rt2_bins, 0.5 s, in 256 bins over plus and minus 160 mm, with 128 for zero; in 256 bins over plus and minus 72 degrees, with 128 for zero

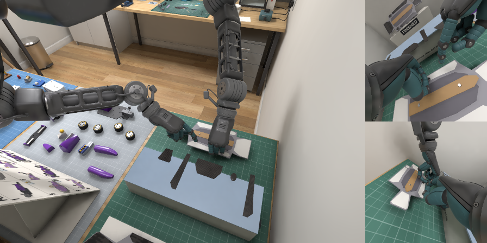R 278 -71 901, 21 -1 -98, 97 -10 21, 0, tips 33 78 94, 29 110 121, 5 40 64, -10 38 59. L 408 -56 877, 1 -3 -100, -5 100 -3, 0, tips 18 -39 105, 20 -50 106, 7 -45 65, -10 -42 58. Base. Camera 468 -461 1470, -27 62 -74, 92 38 -2

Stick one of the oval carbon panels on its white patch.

0 128 128 128 128 128 128 255 128 128 128 128 128 128 128 128 128 128 128 128 127 127 132 130 128 127 216 126 145 132 125 108 132 127 129 134 128 129 133 128 128 128
